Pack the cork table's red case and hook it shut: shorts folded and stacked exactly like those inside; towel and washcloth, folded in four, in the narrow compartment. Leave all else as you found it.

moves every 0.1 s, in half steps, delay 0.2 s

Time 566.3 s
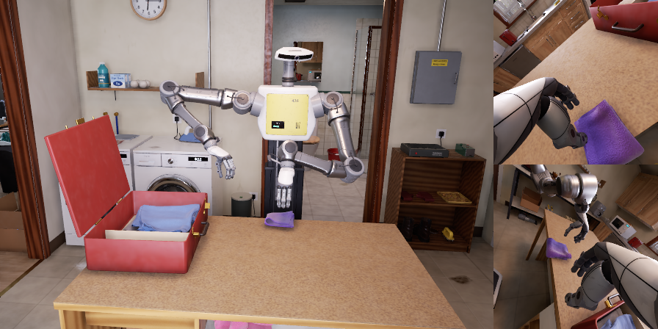C516 R478638690511599492575486436043t514521634i525581635m506581635r489582632e401548765 L542656652502599513515487598059t512487634i525412635m507412635r488411632e627630691

L503500513493500502500t500501500i500499500m500499500
L501502525482500503500
L503506534476500504500t500501500i500498500m500498500r500499500
L502506536476500504500i500499500m500499500
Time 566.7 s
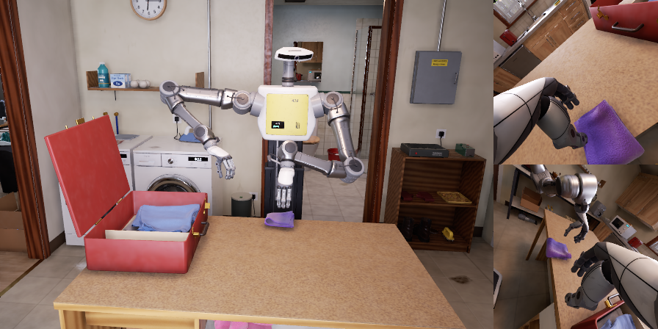C516 R478639690511599492575486436043t514521634i525581635m506581635r489582632e401548765 L542656653501599510515490598060t512487634i525411635m507411635r488410632e628632693

L501506535476500504500t500502500i500498500m500498500r500498500
L501506535476500504500t500501500i500500501m500499500r500499500
L501508534476500504500t500502500i500498500m500498500r500498500e512512518
L501508534476500504500t500501500i499500500m500499500r500499500
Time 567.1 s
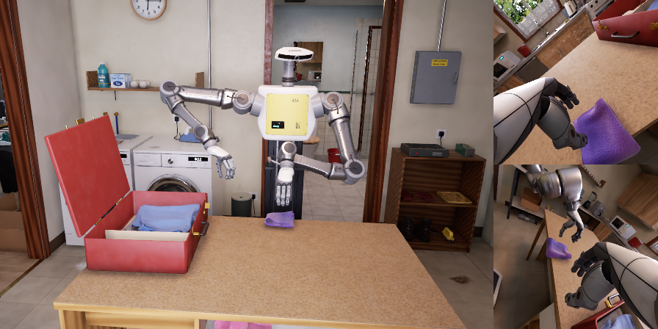C516 R478638690511599492575486436043t514521634i525581635m506581635r489582632e401548765 L541657660499600493515507599063t512489634i525409635m507409635r488409632e631635698

L503506534476500504500t500502500i500498500m500498500r500498500
L502506536478500504500t500501500i500499500m500499500r500499500
L503510534478500504500t500502500i500498500m500498500r500498500
L502512532476500504500m500499500
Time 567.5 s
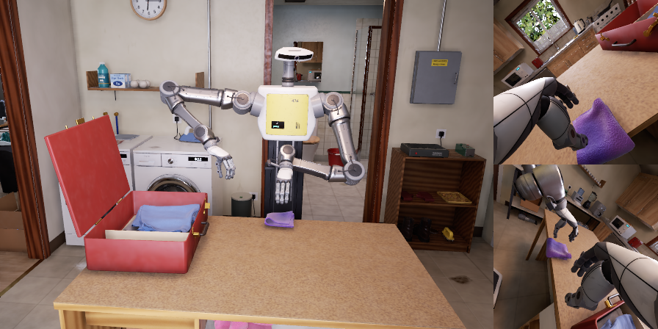C516 R478638690511599492575486436043t514521634i525581635m506581635r489582632e401548765 L541659665497597478514523596065t512490634i525408635m507408635r488408632e632637701

L502518532477500502500e508510517
L502524530476500504500
L505528528476500504500
L507532529476500504500
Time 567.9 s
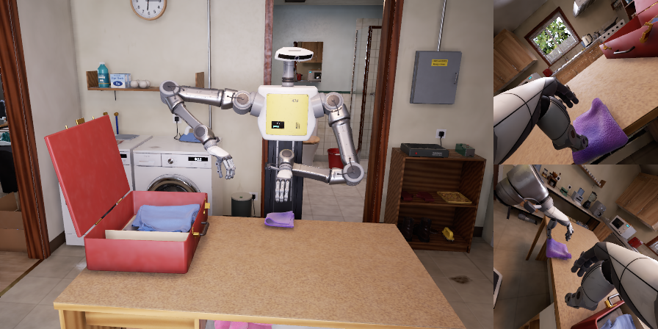C516 R478638690511599492575486436043t514521634i525581635m506581635r489582632e401548765 L541662671494591460514541590069t512491634i525406635m507406635r488406632e634641707

L505534528476500504500
L505534526476502504500
L504532524478502504500e501506513
L505532520478500504500e497506510
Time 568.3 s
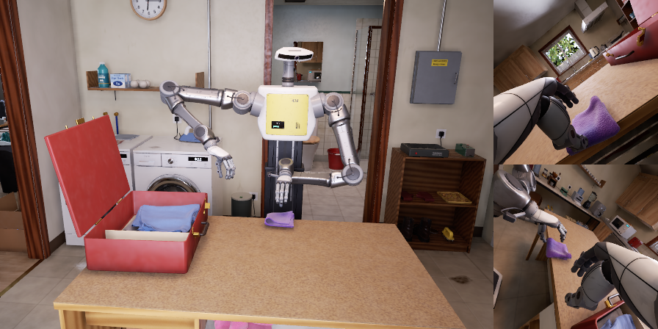C516 R478638690511599492575486436043t514521634i525581635m506581635r489582632e401548764 L542668676492583444512556582069t512492634i525406635m507406635r488406632e636644712

L503530511481500503500
L503530503487500503500
L503526497491500502500
L502526492491500502500
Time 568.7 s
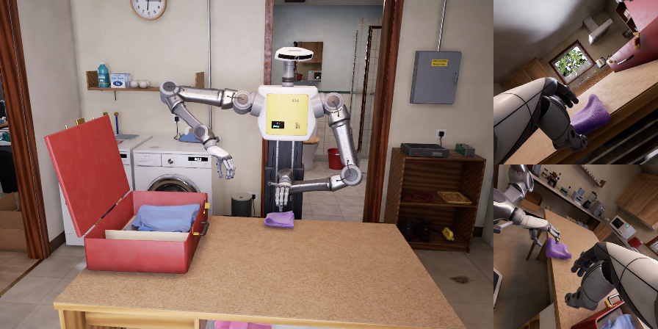C516 R478638690511599492575486436043t514521634i525581635m506581635r489582632e401548764 L542674679490573433511568572069t512492634i525406635m507406635r488406632e635645714

L501522490491500502500
L499520487491500502500
L500512485
L500508484498500501500i500501500m500501500r500501500
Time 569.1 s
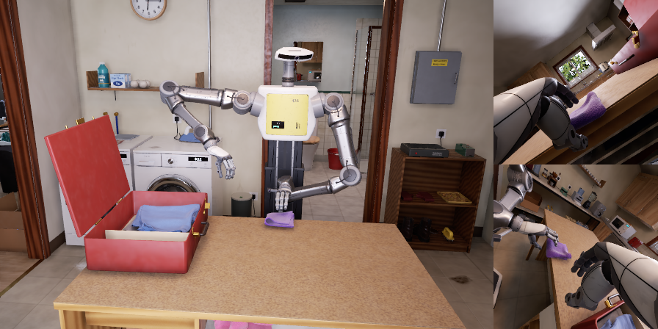C516 R478638690511599492575486436043t514521634i525581635m506581635r489582632e401548764 L542679677489569428510573568069t512492634i525406635m507406635r488406632e634645715

L501504482
L501500482t500499500
L501498482e497492482
L501498482
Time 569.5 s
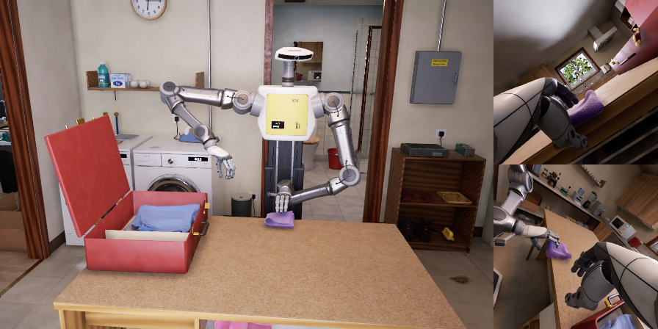C516 R478638690511599492575486436043t514521634i525581635m506581635r489582632e401548764 L542681673489567427510574567068t512492634i525407635m507407635r488407632e633645714

L499498487
hold
hold
hold
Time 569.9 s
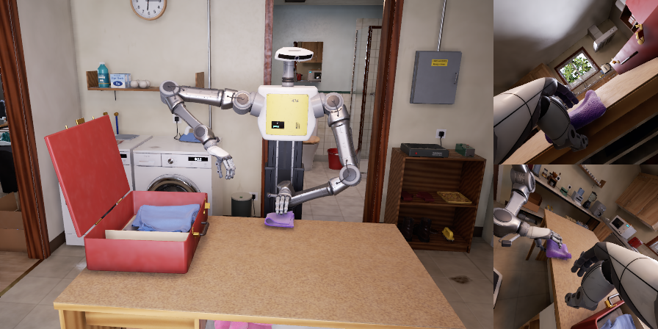C516 R478638690511599492575486436043t514521634i525581635m506581635r489582632e401548765 L541681669489567427510574567067t512491634i525407635m507407635r488407632e633644712

L503500503t500497500i500503500m500503500r500502500
L503502505t500494500m500502500r500506500
L503502505t501480498i500511499m500506499
L502500507t500499500i500502500m500502500r500501500
L504500507498500499500t500501500i500503500m500504500r500502500
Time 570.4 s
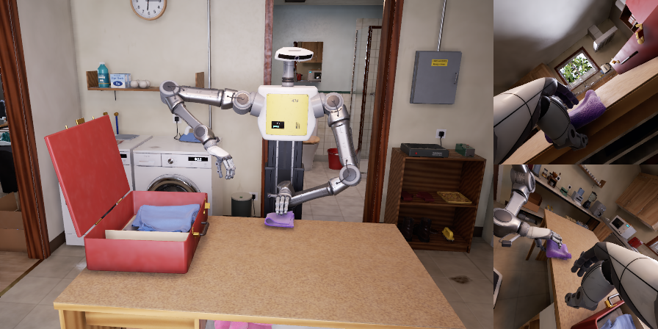C516 R478638690511599492575486436043t514521634i525581635m506581635r489582632e401548765 L541682670489567427510574567060t513486634i525410635m507409635r488411632e633644712

L505502505t500502501i500503501m500504501r500505500
L503502505t501497500i500505500m500504500
L503500505t501496500i500505500m500505500r500505500
L503496505t500499500i500501500m500502500r500505500
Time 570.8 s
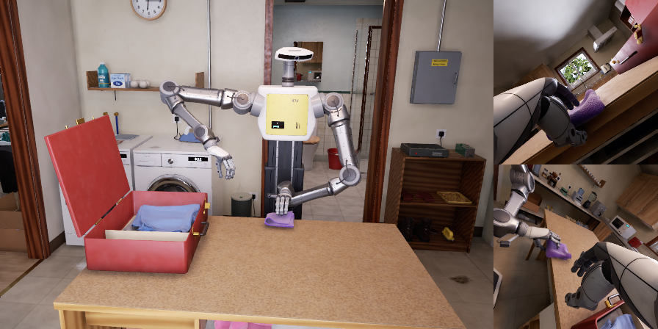C516 R478638690511599492575486436043t514521634i525581635m506581635r489582632e401548765 L542682671489567426510574566050t513482634i525417636m507415635r488415632e633644713

L503492503t501490499i500506500m500503500
L503488503t500500501i500501500m500501500
L503488503t500499500i500503500m500504500r500502500
L501490502t500495499i500504499m500502500r500504500
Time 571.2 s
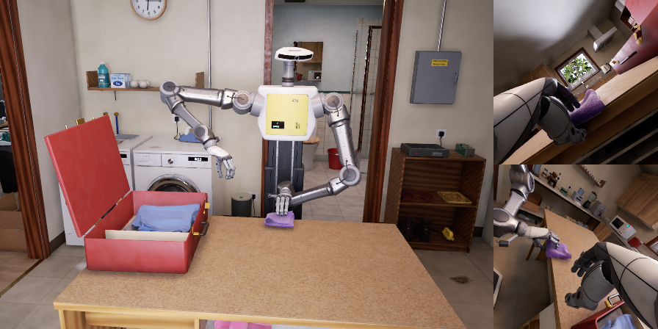C516 R478638690511599492575486436043t514521634i525581635m506581635r489582632e401548765 L542682671489567426510574566042t514478634i525420635m507418635r488420632e633644713

L501490502t501485497i499509498m500504499r500505500
L501488502t500499500i500501500m500502500r500501500
L503488503t499501500i500499500r500502500
L502488501t500496499i500502500m500503500r500504500
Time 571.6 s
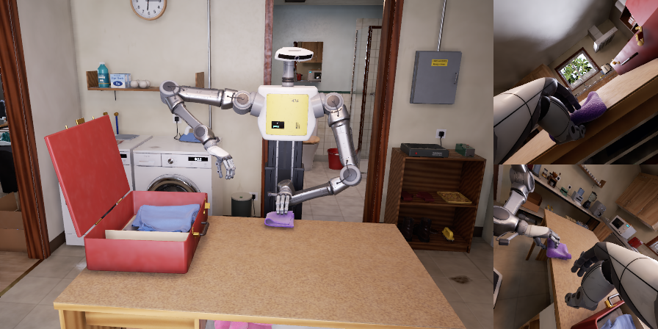C516 R478638690511599492575486436043t514521634i525581635m506581635r489582632e401548764 L542679672489567426510574566026t516468633i524428634m507423635r488425632e634644713

L501488496t499503501i500498501m500501500r500499500
L502488494
L501490496
hold
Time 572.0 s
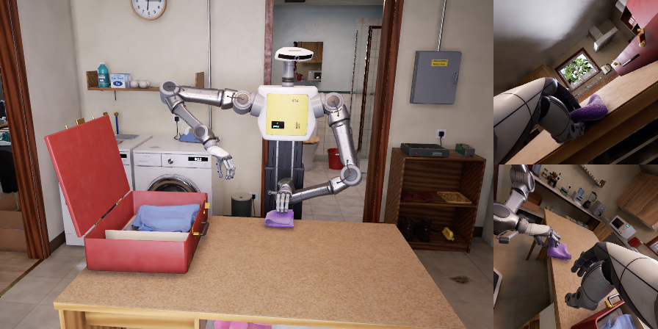C516 R478638690511599492575486436043t514521634i525581635m506581635r489582632e401548765 L542677671489567426510574566029t515471634i524426635m507425635r488426632e635644712

hold
L502498499t500499500i500502500r500502500
L502498494t501495500i500505500m500503501r500505499
L502500492t501494500i500506500m500504501r500506500
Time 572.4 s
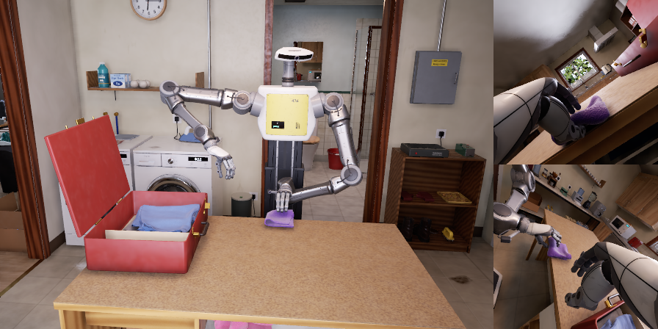C516 R478638690511599492575486436043t514521634i525581635m506581635r489582632e401548765 L542676671489567426510574566033t514474634i524425636m507424635r488424632e635644712

L502500492t500501500i500499500m500501500r500499500
L502500492t500503500
L502500492t500499500i501500500m500502500r501500500
Lr500502500
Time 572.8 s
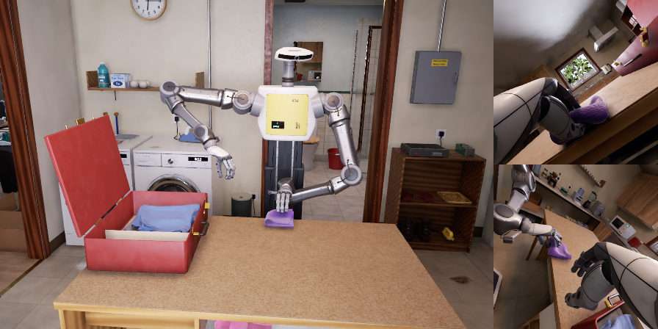C516 R478638690511599492575486436043t514521634i525581635m506581635r489582632e401548765 L542676668489567426510574566029t515472634i524427636m507426635r488426632e635643711

L501502502t500498500m500501500
L503502505t501496500i500504500m500503500r500504500
L503502505t500494499i499504499m500503499r500507500
L505502505t502481495i498511497m500507498r500507500
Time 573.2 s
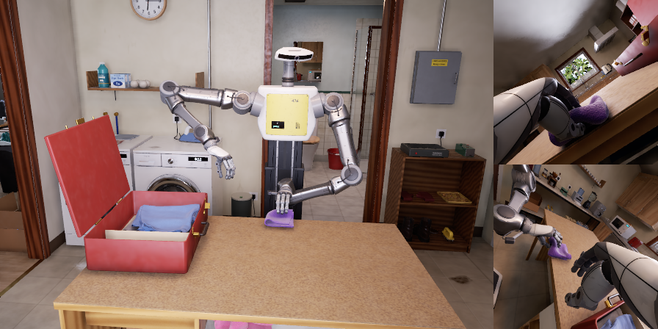C516 R478638690511599492575486436043t514521634i525581635m506581635r489582632e401548765 L542677668489567426510574566024t515469634i525430636m507429636r488429632e635643711

Lt500499500i500503500m500503500r500502500
L503502505t500500501i501502501m500504501r500502500
L503502505t499505501i500503501m500504501r500503500
Lt500499500m500503500r500504500
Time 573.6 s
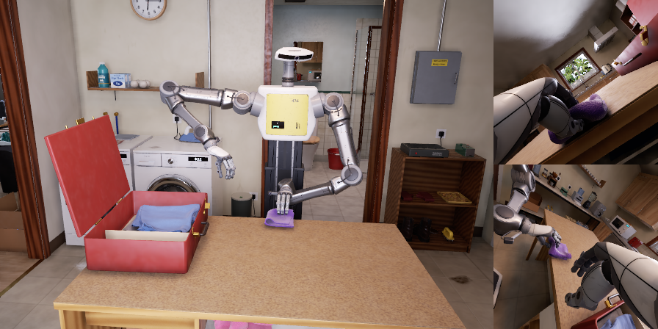C516 R478638690511599492575486436043t514521634i525581635m506581635r489582632e401548765 L542678669489567426510574566014t516465634i525434636m507434636r489434632e635643711

L503500505t502482494i498510496m500505497r500506500
L503500505t504466486i498518492m499509495
L503502505t506458479i497522489m499512494
Lt505460479r500502499
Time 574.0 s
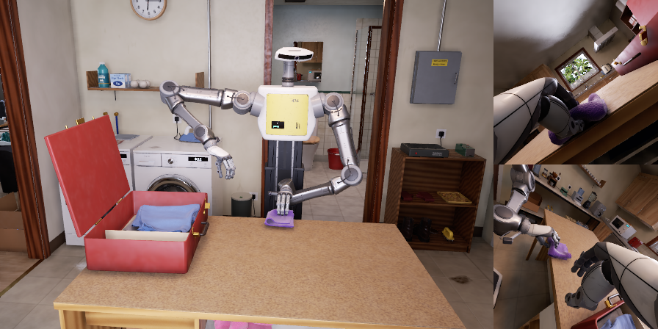C516 R478638690511599492575486436043t514521634i525581635m506581635r489582632e401548765 L543678670489567426510574566007t517462633i525439635m507438634r489440632e635644712

Lt505461479
Lt505461479i496522490m500512495r500503499
Lt505461480
Lt505461479i494522490r500504499
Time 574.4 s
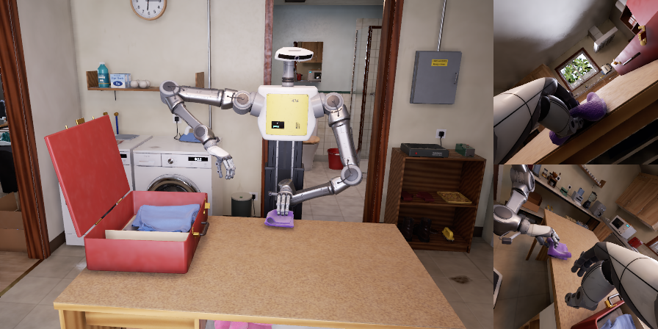C516 R478638690511599492575486436043t514521634i525581635m506581635r489582632e401548765 L543679670489567426510574566005t517460633i527439635m507437635r488439632e635644712

Lt505460479m499514494r500505499
Lt505460479r501509496
Lt505460478i491521490r501509496
Lt505459478m498514494
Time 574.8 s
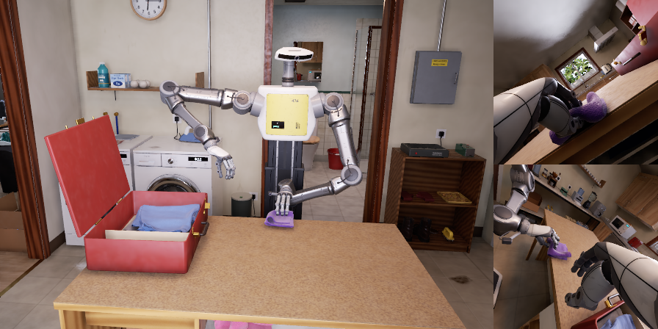C516 R478638690511599492575486436043t514521634i525581635m506581635r489582632e401548765 L543678670489567426510574566005t517460634i529440635m508438635r489442632e635644712

Lt505459478i492522490
Lt506459478
L502488494502500501500t506459478i493524489
L501476488506500502500t505460478i497526488
L500470484506500500500t505460478i496526488m500514494
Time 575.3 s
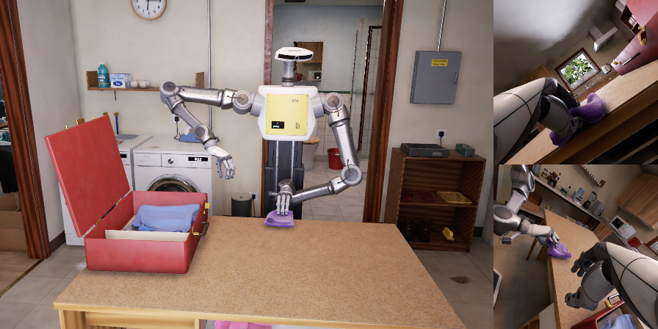C516 R478638690511599492575486436043t514521634i525581635m506581635r489582632e401548765 L543678670489567426510574566004t517459633i524438636m506439635r489444631e635644712

L500472484506500500500t505459478e504486478
L499470481506500500500t506459478
L499468481506500500500t506459478
L501466480509502498500t506458477i496526487m499514493
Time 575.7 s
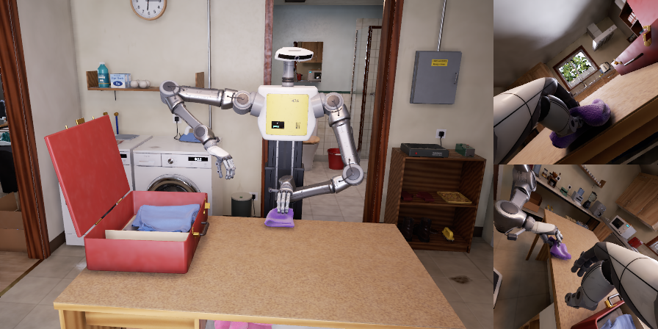C516 R478638690511599492575486436043t514521634i525581635m506581635r489582632e401548764 L542673666489570430511571569004t517459634i524439636m507440635r489445630e636641708

L501466480511502499500t506458477
L500464477511502499500t506458477
L500464477511504499500t506458477e506480471
L501462475511504499500t506458477
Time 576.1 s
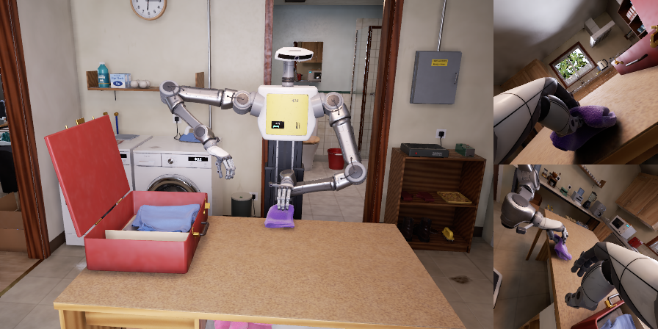C516 R478638690511599492575486436043t514521634i525581635m506581635r489582632e401548765 L542667662489575435512566574004t517459634i525439636m507440635r489445630e638638705

L501462475511504499500t506458477
L501462475513504497500t506458477
L503462474513504497500t506458477
L506460471511506497500t506458477e512466466
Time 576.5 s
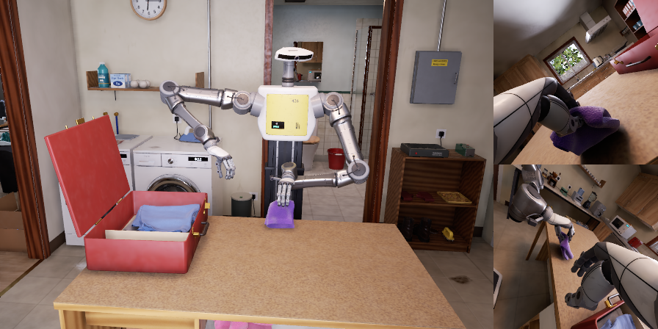C516 R478638690511599492575486436043t514521634i525581635m506581635r489582632e401548765 L542661657488579440514561578004t517459634i525439636m507440635r489445630e639635700

L509458469511510497500t506458477
L509456467514512495500t506458477
L510456465514512495500t506458477
L510454465514512495500t506458477
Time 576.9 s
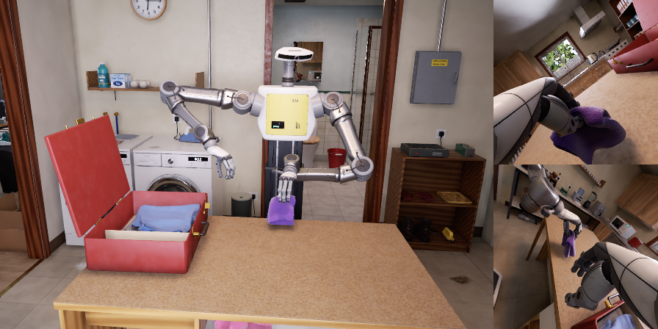C516 R478638690511599492575486436043t514521634i525581635m506581635r489582632e401548765 L543652651487585450521552583004t517459634i525439636m507440635r489446630e643627692

L510454463514512495500t506458477e524444459
L513454462513514497500t506458477
L515454461513514497500t506458477
L522456456511516497500t506458477
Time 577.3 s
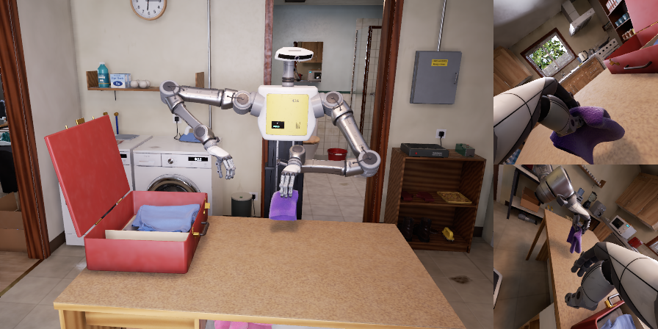C516 R478638690511599492575486436043t514521634i525581635m506581635r489582632e401548765 L544645644487590458528544585003t517459634i525439636m507440635r489446630e646619687

L528456452507518498500t506458477
L533460447505520497500t506458477
L534462445503522497500t506458477e550422483
L536462444502522499500t506458477
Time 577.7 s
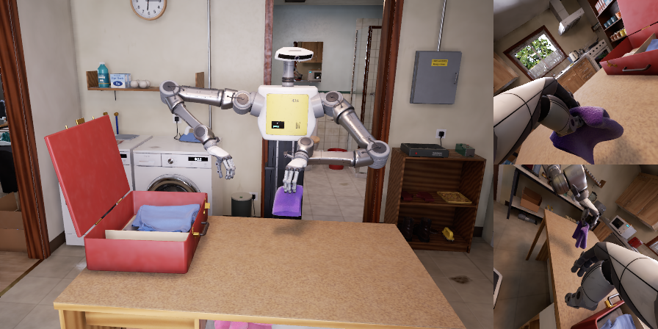C516 R478638690511599492575486436043t514521634i525581635m506581635r489582632e401548765 L548635634484593468540536584003t517459634i525439636m507440635r489446630e656604680

L536460444504522499500t506459477
L537462442505522497500t506459477
L537460442505522497500t506459477
L537462442504522499500t506459477
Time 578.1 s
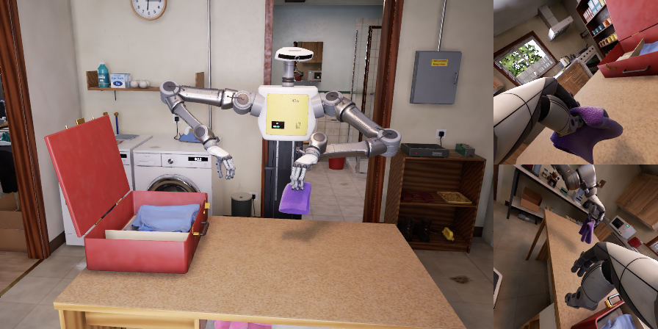C516 R478638690511599492575486436043t514521634i525581635m506581635r489582632e401548765 L554629624482594472552533579003t517459634i525439636m507440635r489446630e663592678

L536466444504522499500t506459477
L536472444502520499500t506459477
L536476444501520498500t506459477
L536482444501522498500t506459477
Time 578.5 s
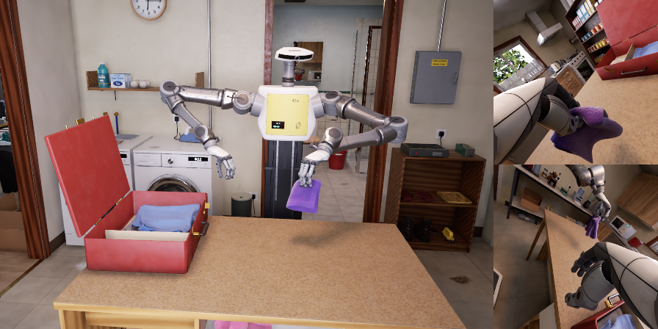C516 R478638690511599492575486436043t514521634i525581635m506581635r489582632e401548765 L562621610479596479566529569003t517459634i525439636m507440635r489446630e669573677

L536484444501522498500t506459477e484404481
L533486449501520498500t506459477e472400480
L531486455501516498500t506459477e464406480
L528488458501514498500t506459477e462432481
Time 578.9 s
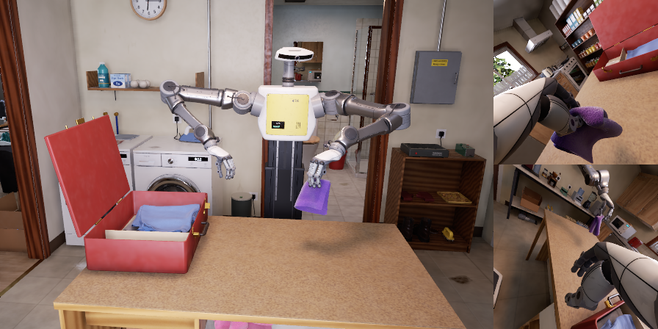C516 R478638690511599492575486436043t514521634i525581635m506581635r489582632e401548765 L569618598478596483576528559003t517459634i525439636m507440635r489446630e667555674

L529486454501516498500t506459477e469482483
L529486454501518498500t506459477e480536484
L531488455502522499500t506459477e476560481
L532488453502522499500t506459477
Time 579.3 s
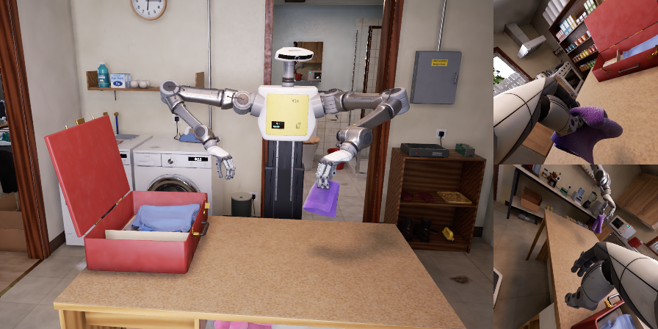C516 R478638690511599492575486436043t514521634i525581635m506581635r489582632e401548765 L575616588477596485582528550003t517459634i525439636m507440635r489447630e662550671

L521490469501516498500t506459477
Lt506459477
Lt506459477
Lt506459477
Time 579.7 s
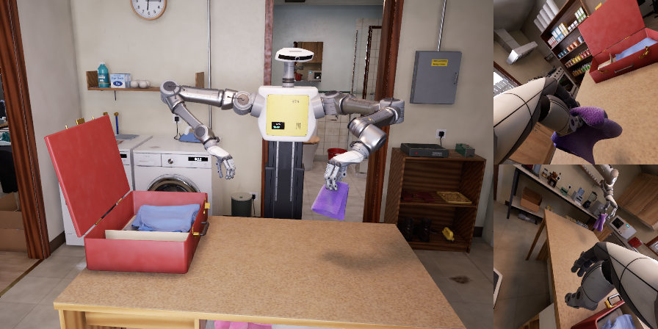C516 R478638690511599492575486436043t514521634i525581635m506581635r489582632e401548765 L580614580476596489588526540003t517459634i525439636m507440635r489447630e658557668

Lt506459477
Lt506459477
Lt506459477
Lt506459477
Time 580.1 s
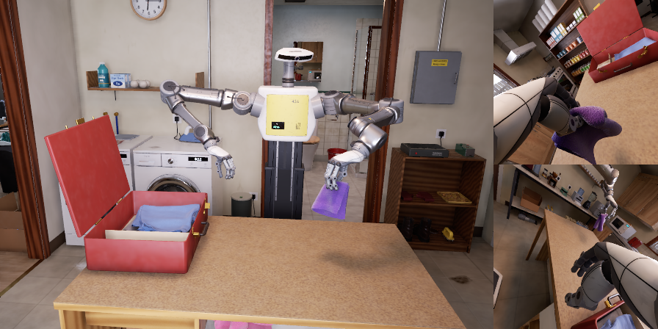C516 R478638690511599492575486436043t514521634i525581635m506581635r489582632e401548765 L580614580476597489588526540003t517459634i525439636m507440635r489447630e658557668

L501498502500502500500t506459477
Lt506459477
Lt506459477
Lt506459477
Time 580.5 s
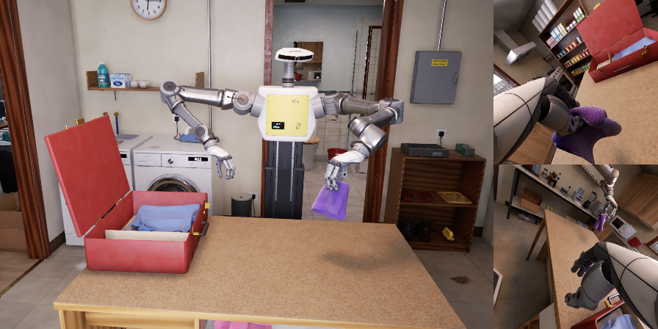C516 R478638690511599492575486436043t514521634i525581635m506581635r489582632e401548765 L580614580476597489588526540003t517459634i525439636m507440635r489447630e658557668

Lt506459477
Lt506459477
Lt506459477
Lt506459477
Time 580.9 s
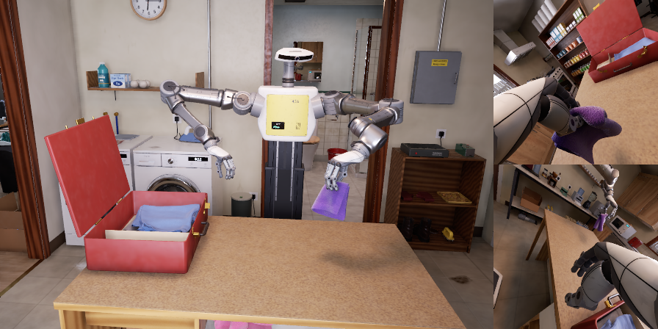C516 R478638690511599492575486436043t514521634i525581635m506581635r489582632e401548765 L580614580476597489588526540003t517459634i525439636m507440635r489447630e658557668

Lt506459477
Lt506459477
Lt506459477
Lt506459477 B501499499
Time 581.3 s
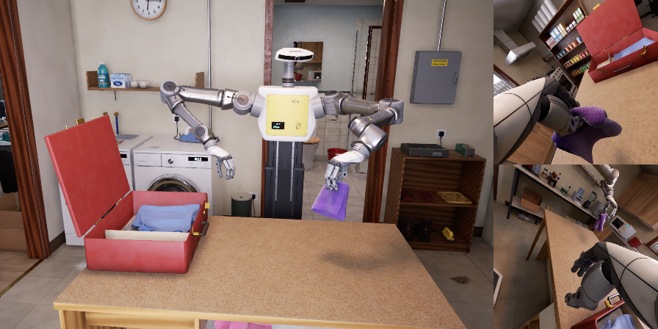C516 R478638690511599492575486436043t514521634i525581635m506581635r489582632e401548765 L580614580476597489588526540003t517459634i525439636m507440635r489447630e658557668

Lt506459477 B504494493
Lt506459477 B510485484
Lt506459477 B517475474
Lt506459477 B523465464
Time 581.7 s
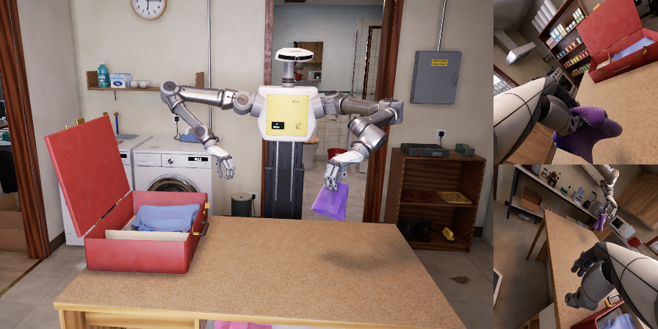C516 R476638690510599491575487435043t514521634i525581635m506581635r489582632e398548767 L577614579476596489588527539003t517459634i525439636m507440635r489447630e653557665

L487500501t506459477 B528457455
Lt506459477 B532450448
Lt506459477 B534445443
Lt506459477 B536441439
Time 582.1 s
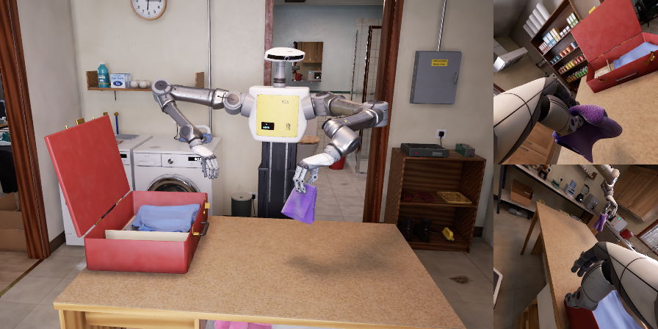C516 R450639691509599491567487427043t514521634i525581635m506581635r489582632e380548777 L538614570475597492592526529003t517459634i525439636m507440635r489447630e620557645

Lt506459477 B536440438
Lt506459477 B536441439
Lt506459477 B535444441
Lt506459477 B533448445
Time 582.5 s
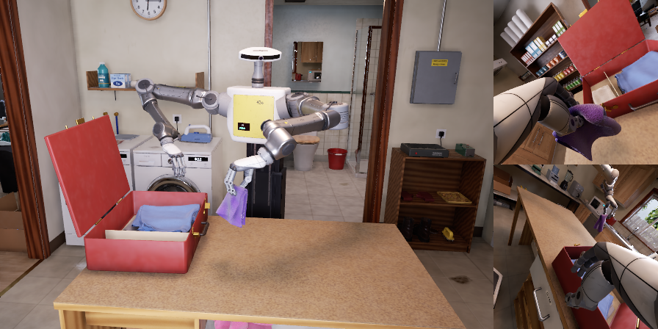C516 R410638700508599489554486417043t514521634i525581635m506581635r489582632e356548796 L476614565474597497596526513003t517459634i525439636m507440635r489447630e570557625

Lt506459477 B529454452
Lt506459477 B525461460
Lt506459477 B520470468
Lt506459477 B514480478
